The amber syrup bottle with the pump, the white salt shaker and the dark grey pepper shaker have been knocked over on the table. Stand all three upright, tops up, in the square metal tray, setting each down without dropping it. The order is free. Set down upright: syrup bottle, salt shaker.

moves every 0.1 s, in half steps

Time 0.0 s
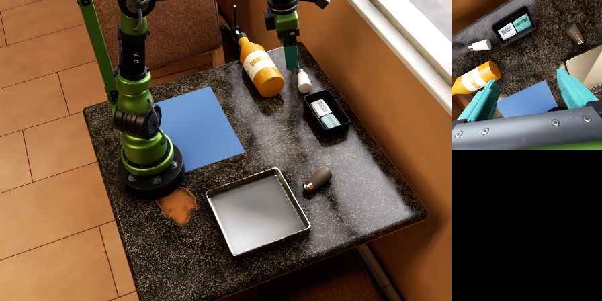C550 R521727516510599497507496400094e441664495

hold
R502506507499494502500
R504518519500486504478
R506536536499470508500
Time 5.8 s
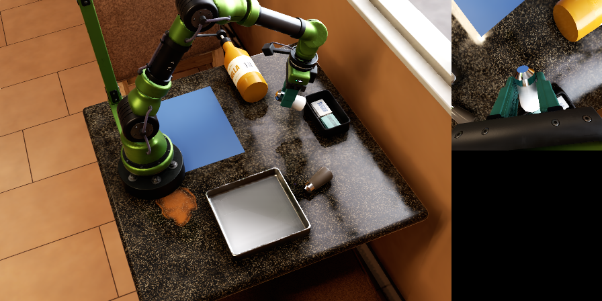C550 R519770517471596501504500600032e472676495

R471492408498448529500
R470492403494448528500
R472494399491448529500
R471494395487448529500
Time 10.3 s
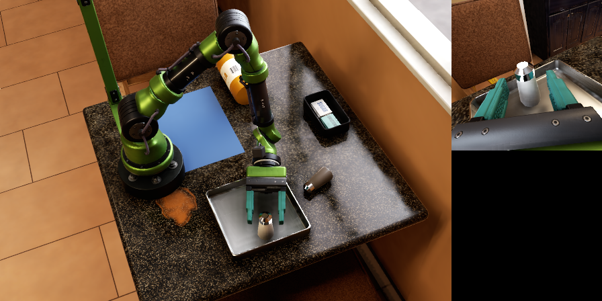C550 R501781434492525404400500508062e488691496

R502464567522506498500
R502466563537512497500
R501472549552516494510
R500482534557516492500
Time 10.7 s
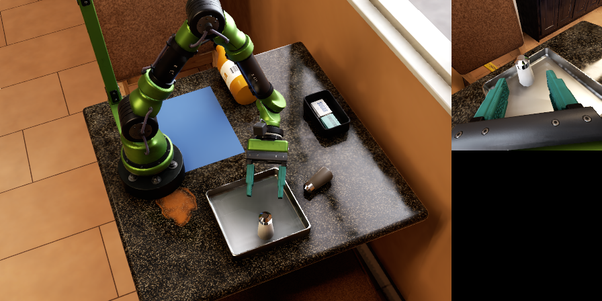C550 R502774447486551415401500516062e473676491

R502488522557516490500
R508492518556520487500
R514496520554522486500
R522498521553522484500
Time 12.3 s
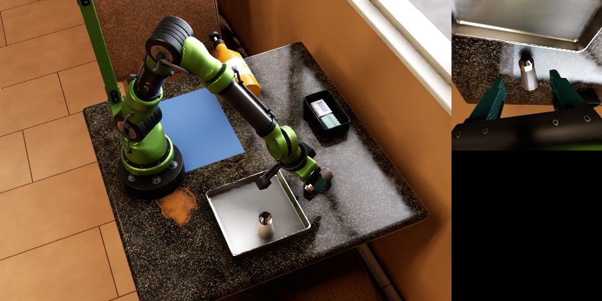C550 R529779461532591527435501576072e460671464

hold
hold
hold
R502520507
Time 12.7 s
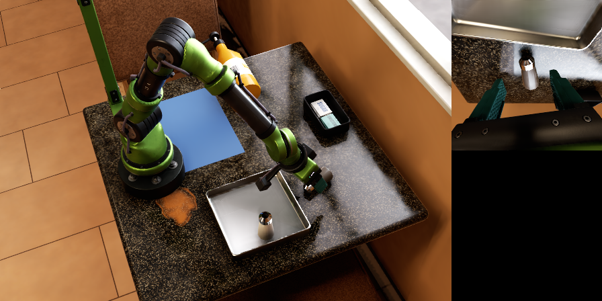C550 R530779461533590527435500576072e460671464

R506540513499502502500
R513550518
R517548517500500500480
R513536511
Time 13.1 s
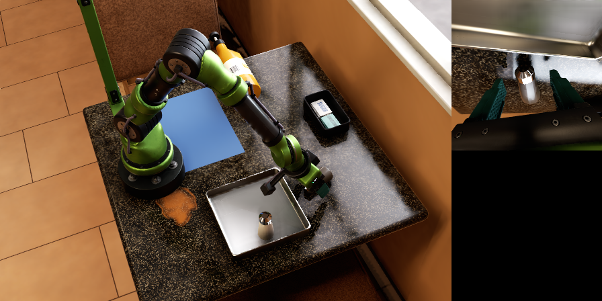C550 R533790464532591527436500577072e467676461

R507522505
R504510501
hold
R500500500
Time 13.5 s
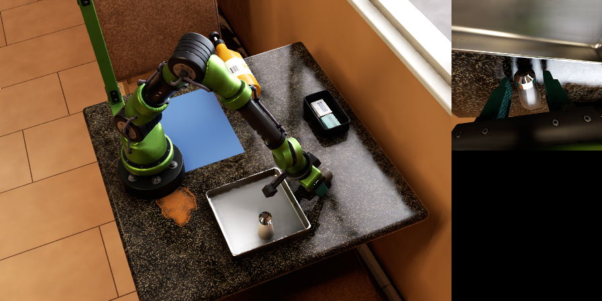C550 R533792465533591527436500577052e469677460

R500500500500500500460
R500500500500500500460
R500500500500500500462
hold
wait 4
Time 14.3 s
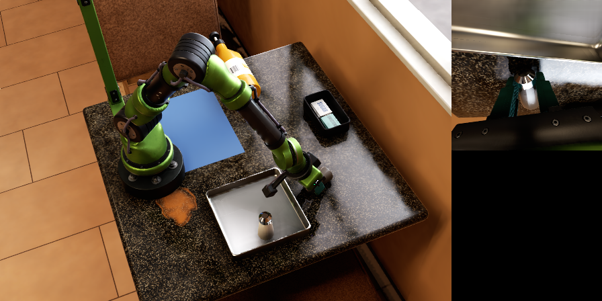C550 R533792465533591527436500577032e469677460

R498484499497500503500
R494466498495498507500
R483442494488494515500
R466428489478490524500
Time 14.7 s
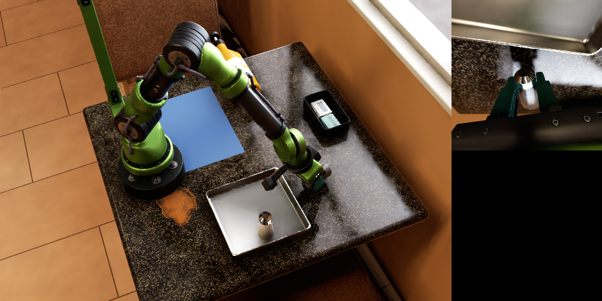C550 R532787464529593525435500576032e466673466

R443438481471488532500
R427460472465484536500
R420476468462484539500
R422486464458486538500
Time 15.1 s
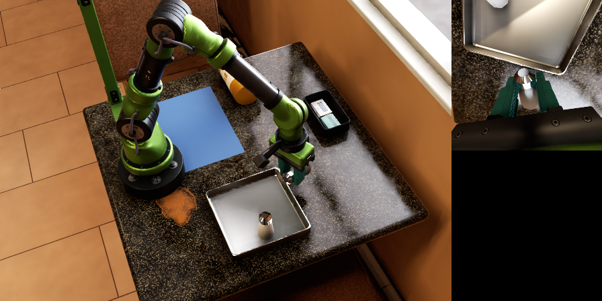C550 R519775460504600504427500568032e459668477

R424492463456488537500
R425494465456490537500
R430492465457490535500
R434494464457490535500
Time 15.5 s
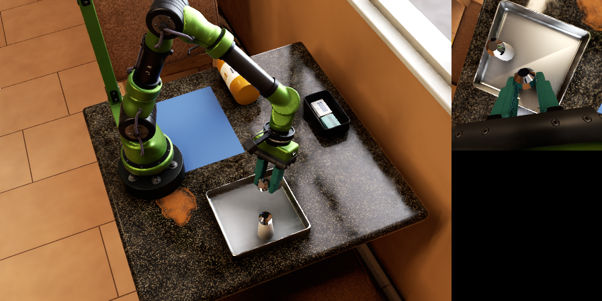C550 R501773451476591467421501561032e459668482

R437496468455492534500
R441498469453492534500
R447504469453492534500
R455508472454492532500
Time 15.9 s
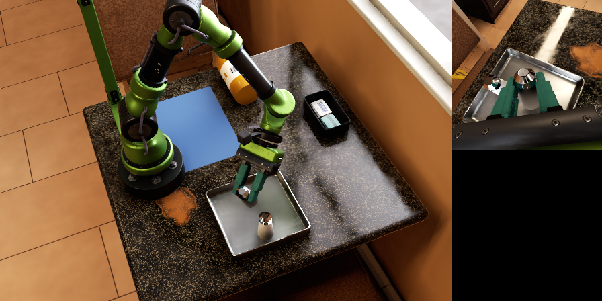C550 R489772445460570441417501556032e467672489

R465510478460494528500
R476512484466496523500
R486512491475496516500
R493508495484498509500
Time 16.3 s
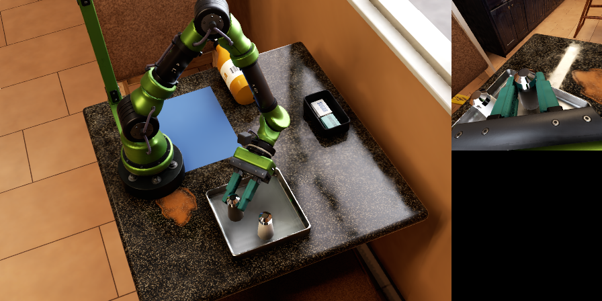C550 R482775440452539421415500552032e479682497

R497504497
hold
hold
hold
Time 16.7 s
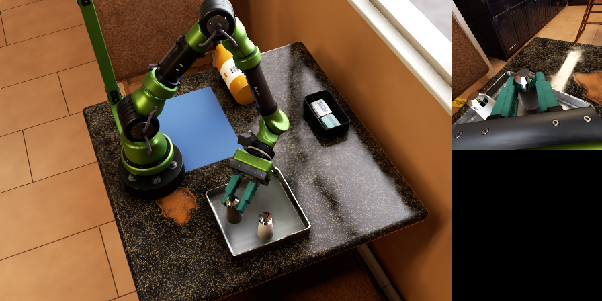C550 R482775440451536420415501552032e481684497

R500510500
R500518500501498503500
R500522500
R500522500
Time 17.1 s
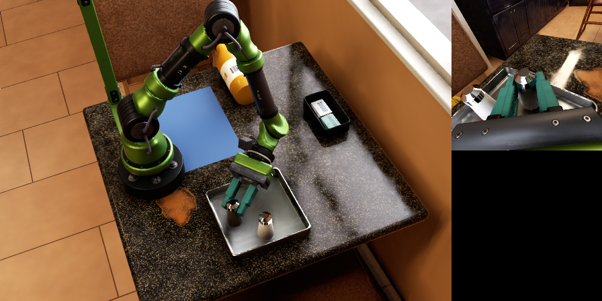C550 R482779439452536420414499552032e484686498

R500518500
R500514500
R500512500
R499514502
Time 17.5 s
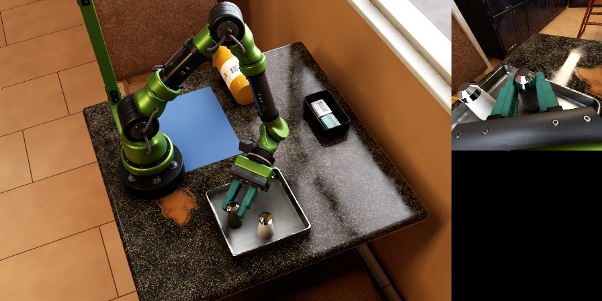C550 R482781439451534420414499552032e486688498

hold
hold
R500514500505498498531
hold
hold
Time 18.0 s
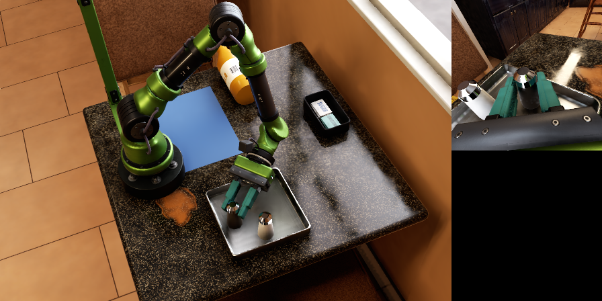C550 R482782440452535420414499551041e486689499

hold
hold
hold
hold
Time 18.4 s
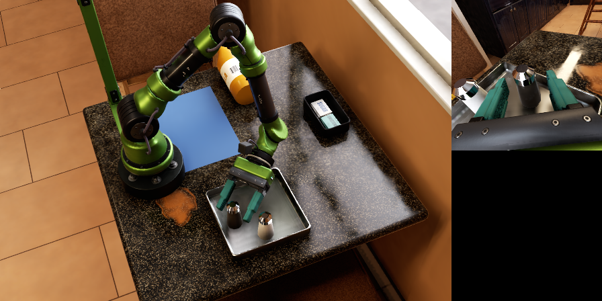C550 R482783439452536420414499551063e486689498

hold
R507492511
R513482526
R522468549503504497500
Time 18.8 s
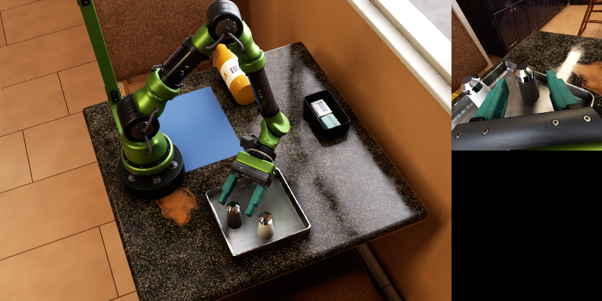C550 R484780444452536420414500551063e485688499

R528458568508506495500
R522454583514510492500
R515456591519516488532
R506464598526524482500
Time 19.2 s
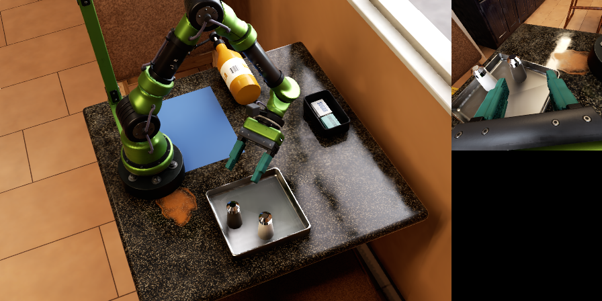C550 R488770463448550431420499559063e475679500

R497474604528532476500
R492482606528540472500
R493490609526548471500
R496496607524550471500
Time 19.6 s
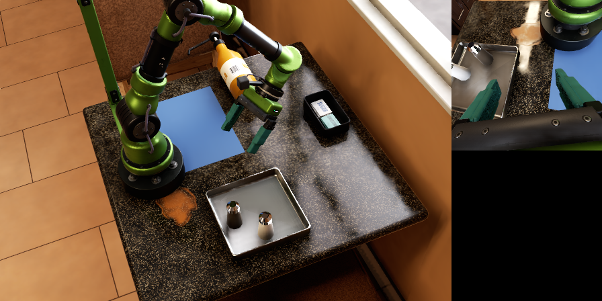C550 R487767486445573460442500581094e464672497

R496500606520552471500
R498502602516554470500
R499504598512554468500
R500504596509554469500
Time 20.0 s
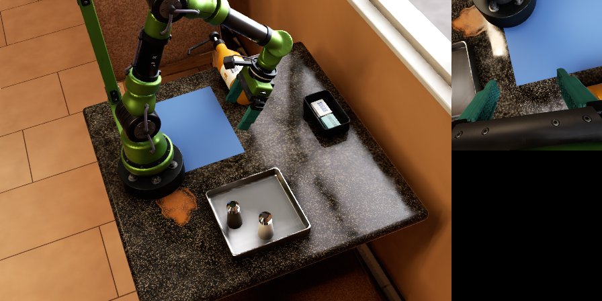C550 R487767509454588489477500597094e456668495

R503504593506554468500
R503506589502556467500
R504506585499556468500
R504506579496556471500
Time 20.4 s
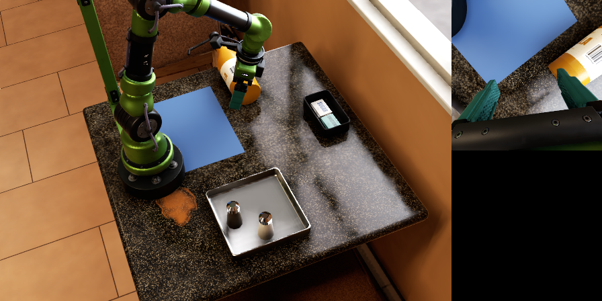C550 R487768528476597504519500598094e448666495

R504506574494554472500
R505504570490554470500
R504504568487556472500
R504506563486556475500
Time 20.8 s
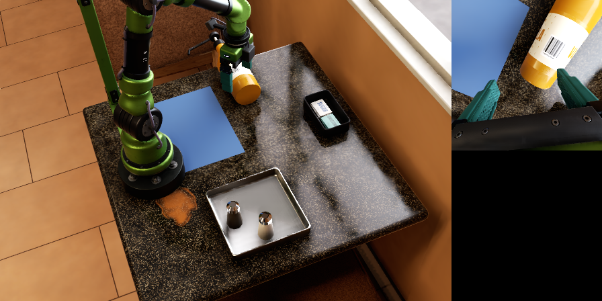C550 R488769542496600502553500585094e444665498

R503506559484556479500
R500504556482556480500
R499504553479556481500
R499504547480550486500
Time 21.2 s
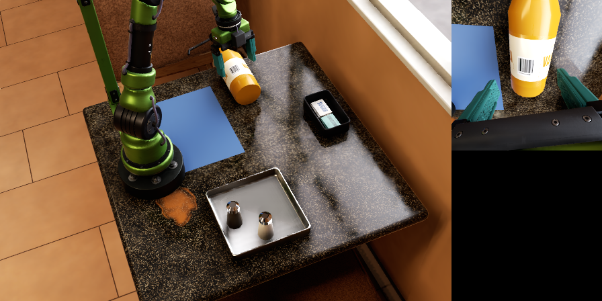C550 R488770556509598484585500552094e445669510

R499504536483542489500
R499504525488530493500
R499502515493518495500
R500500506
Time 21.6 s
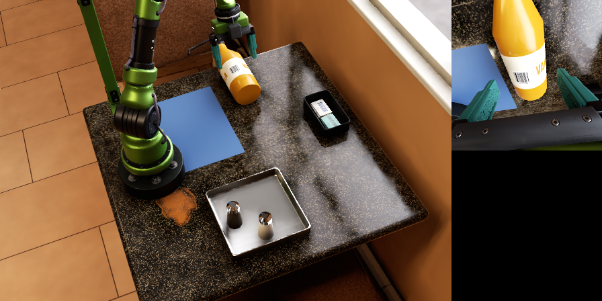C550 R488770561510596474594499534094e446674520

R499500502500502500500
hold
hold
R500512500
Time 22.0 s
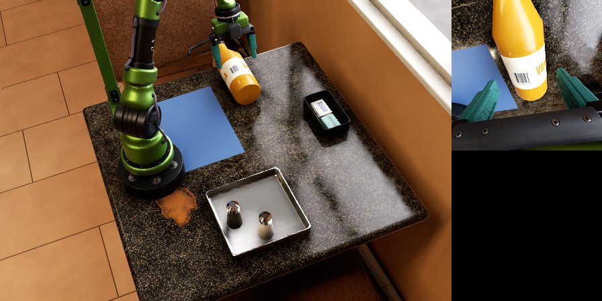C550 R488771561510596474594500533094e446674520

R500528500
R500546500501498503500
R500560500
R500562500
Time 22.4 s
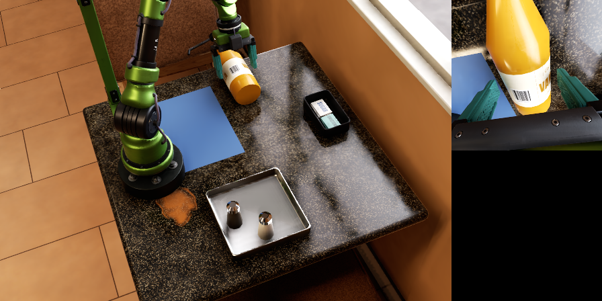C550 R488780561509596474594501534094e448677524

R500556500
R500546500
R500536500
R500524500
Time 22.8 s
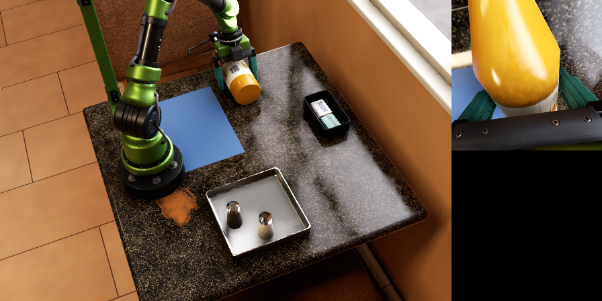C550 R488791561509596474594501534094e451682529

R500514500
R500506500
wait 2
R500500500500500500460
R500500500500500500460
R500500500500500500460
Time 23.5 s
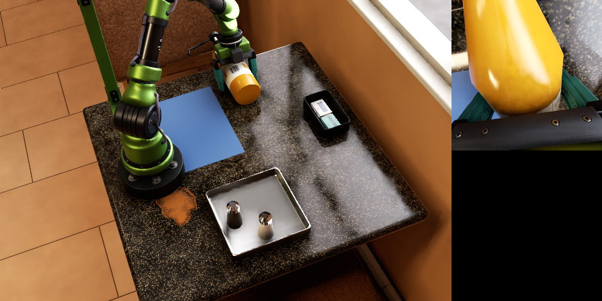C550 R488792561509596475594500534094e451682530

hold
R500500500500500500460
R500500500500500500490
R500500500500500500490
R500500500500500500490
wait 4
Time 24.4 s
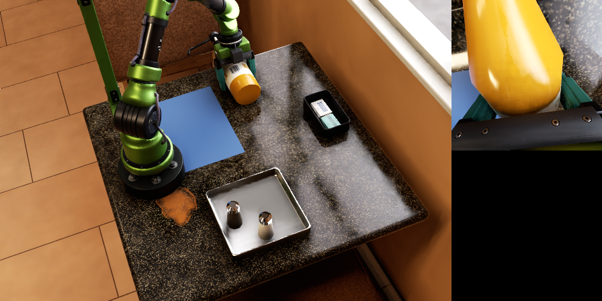C550 R488792561509596475594501534084e451682530

R501484498502494501500
R501468498506486502500
R504444495513474505500
R503422486516464508500
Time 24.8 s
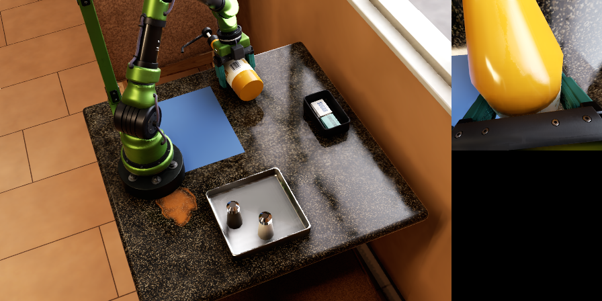C550 R488785559509598482587501548084e450678524

R506424479517458511500
R504438472517458513500
R505448465516458515500
R505452465514456514500
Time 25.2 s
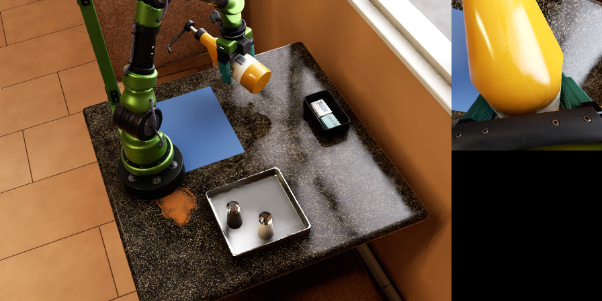C550 R489774553504600495570501572084e449669508

R504458461511456515500
R503462458511456517500
R504464456510456519500
R504464455507456520500
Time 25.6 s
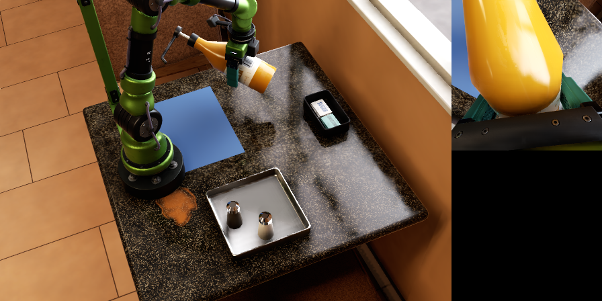C550 R490766543489599504537500593084e447666498

R504468450506458519500
R505470448503458520500
R504472444500456522500
R505474442500456522500
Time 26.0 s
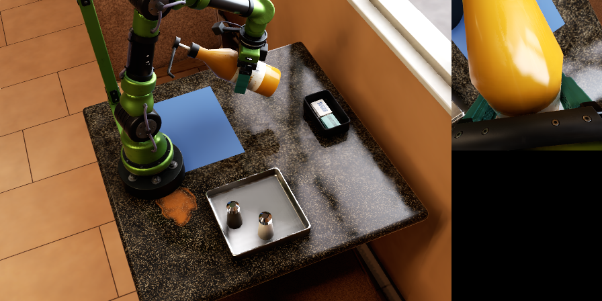C550 R490761532475597502507500600084e449666495

R506476438498458523500
R506478434495458524500
R507480432493458523500
R505482429492458522500
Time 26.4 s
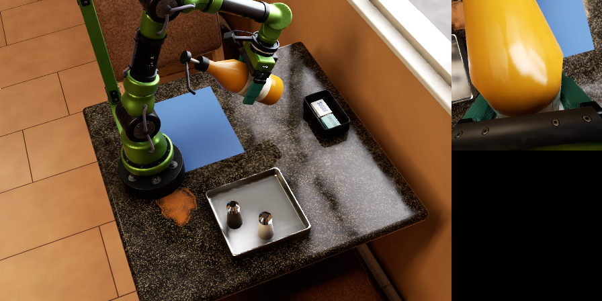C550 R492757516459590487470500595084e454667494

R507484426490458522500
R509484424488458521500
R511486421485458522500
R510488418483458521500
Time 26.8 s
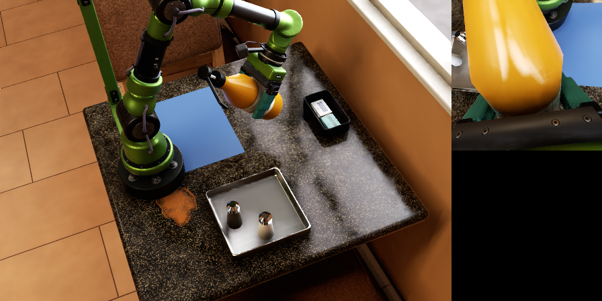C550 R493755499452580465441500581084e458669494

R512490417482460519500
R513492415480460518500
R513494415478458517500
R514496418477458515500
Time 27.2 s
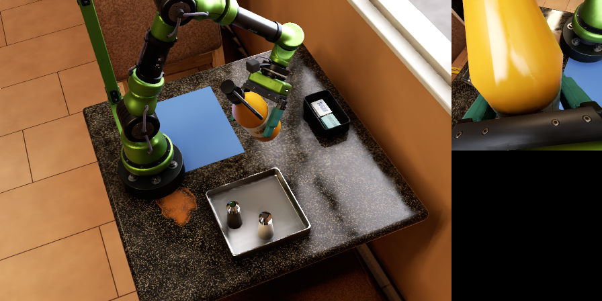C550 R495755480457568440419500558084e461670494

R516500423476458512500
R518504425474458512500
R516508429473458509500
R517512434474458507500
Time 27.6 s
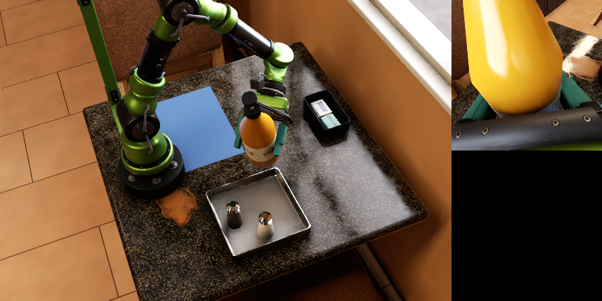C550 R499757464475551418404500530084e462670495

R518518441472458506500
R516522446471460504500
R514526456474462501500
R512526468480468501500
